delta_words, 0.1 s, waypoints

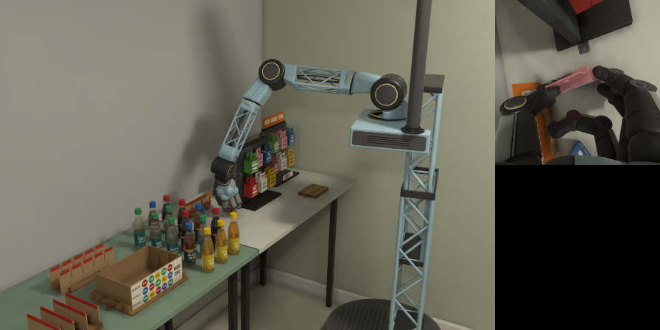R -99 1052 2590, 3 84 54, 62 41 -67, 58, tips 0 -37 176, 30 32 179, 0 45 178, -30 -26 119. Base. Camera 1901, 0 31 95, 100 0 0

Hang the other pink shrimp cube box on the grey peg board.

R up 8 near 1 tipaway 0 close 1t500501500i500497499m500500500r500500500 B501500500
